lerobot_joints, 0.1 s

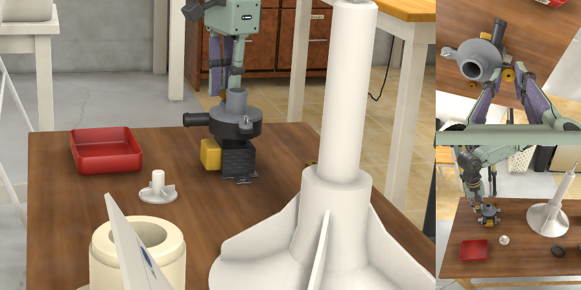R joints -50 110 84 108 70 89 -64, 688 -55 779, 1 0 -100, 10 -100 0, 24. Torso joints 475. Camera 1212 950 1106, -42 -83 -35, -90 44 4
{"j1.pos": -49.7, "j2.pos": 109.8, "j3.pos": 84.4, "j4.pos": 107.6, "j5.pos": 69.8, "j6.pos": 89.0, "j7.pos": -64.2, "grip.pos": 20, "t1.pos": 474.8}

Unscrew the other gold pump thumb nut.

{"j1.pos": -49.6, "j2.pos": 109.9, "j3.pos": 84.2, "j4.pos": 107.2, "j5.pos": 69.3, "j6.pos": 89.4, "j7.pos": -94.8, "grip.pos": 13, "t1.pos": 473.2}
